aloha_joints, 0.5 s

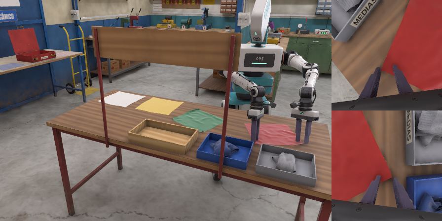R joints 88 6 -105 35 95 -67 -27, 692 -126 823, 25 0 -97, 82 -53 21, 38. L joints 88 6 -106 35 95 -67 -27, 692 126 823, 24 0 -97, -82 -53 -21, 38. Torso joints 312. Base. Camera 1974 -534 1523, -92 -6 -39, -6 100 0
[1.544, 0.097, -1.842, 0.616, 1.653, -1.178, -0.470, 0.30, 1.543, 0.098, -1.840, 0.614, 1.655, -1.175, -0.475, 0.30, 0.312, 0.000, 0.000, 0.000]

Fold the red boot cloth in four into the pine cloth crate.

[1.539, 0.085, -1.837, 0.584, 1.655, -1.180, -0.491, 0.30, 1.539, 0.087, -1.835, 0.581, 1.658, -1.179, -0.497, 0.30, 0.312, 0.000, 0.000, 0.000]
